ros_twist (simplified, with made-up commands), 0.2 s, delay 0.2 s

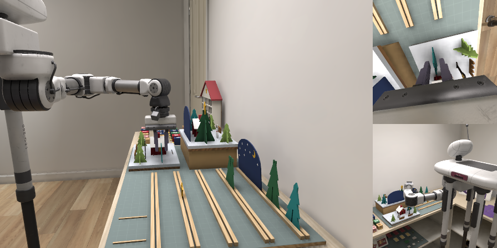R 604 165 79, 0 0 -100, -100 1 0, 24. Base. Camera 571 -772 334, 13 98 -17, 99 -14 -1

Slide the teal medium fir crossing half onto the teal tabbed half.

twist: {linear: {x: 0.002, y: -0.005, z: 0.021}, angular: {x: 0.00, y: 0.00, z: 0.00}}
gripper: {position: 0.024}
cmd_vel: {linear: {x: 0.000, y: 0.000}, angular: {z: 0.00}}
